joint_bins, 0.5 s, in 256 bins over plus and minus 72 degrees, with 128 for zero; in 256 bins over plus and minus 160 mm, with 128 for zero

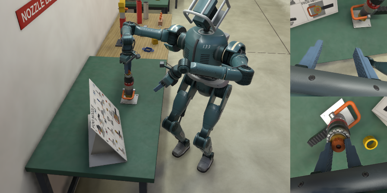R joints 109 54 -94 99 -79 101 -56, 460 -281 226, 0 -4 -100, 98 20 0, 25. L joints 103 32 -89 90 -66 59 -20, 519 3 261, 16 -63 -76, -97 -25 0, 62. Torso joints 341. Base. Camera 1524 752 1114, -62 -52 -59, -64 77 -1

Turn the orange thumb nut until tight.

131 127 123 125 132 127 224 0 128 128 128 128 128 128 128 143 128 128 128 128
